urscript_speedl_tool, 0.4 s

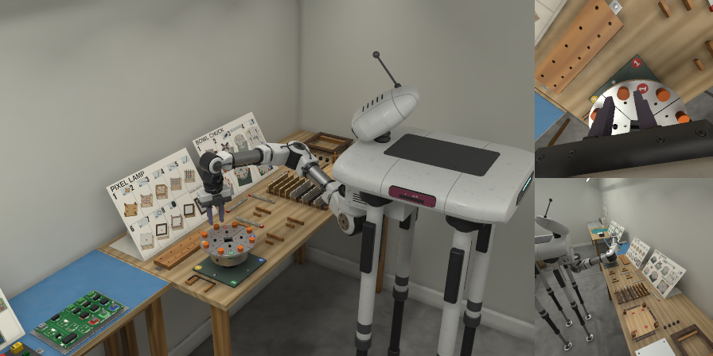R -204 1052 1783, 1 100 0, 90 -1 43, 30. Base. Camera 2063, -1 45 89, 100 2 0

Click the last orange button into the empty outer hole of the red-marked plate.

speedl(in_tool([-0.057, 0.016, -0.181, 0.01, -0.01, 0.02]), a=5)
rq_move(63)
set_base([0.000, 0.000, 0.000])
